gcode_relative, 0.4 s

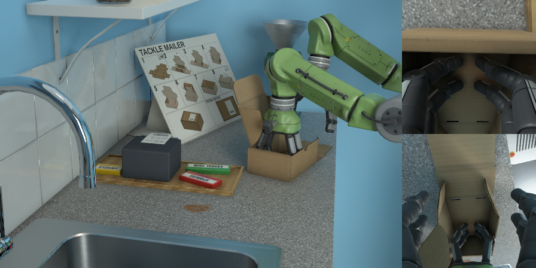R 450 -84 90, 6 24 -97, -98 22 -1, 106, tips 19 -59 149, 18 63 148, -18 69 147, -18 -69 147. L 481 76 17, 1 0 -100, 99 -16 1, 14, tips 19 15 146, 18 -15 146, -18 -15 146, -18 15 146. Base. Camera 121 1423 532, 37 -88 -30, -92 -40 1

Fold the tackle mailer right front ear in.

T1 G91 G1 X-16.4 Y-3.2 Z11.1 A0.0 B-0.1 C-17.8 S103.6
T1 M100 (thumb) 0.0 -0.5 0.3
T1 M100 (index) 0.0 -5.1 0.2
T1 M100 (middle) 0.0 -6.7 0.5
T1 M100 (ring) 0.0 6.1 0.4
T2 G91 G1 X0.3 Y0.0 Z-0.2 A0.0 B0.0 C0.0 S9.7
T2 M100 (thumb) -0.2 -3.0 -0.5
T2 M100 (index) 0.0 4.5 -1.2
T2 M100 (middle) 0.0 5.2 -1.5
T2 M100 (ring) 0.0 -6.3 -1.8
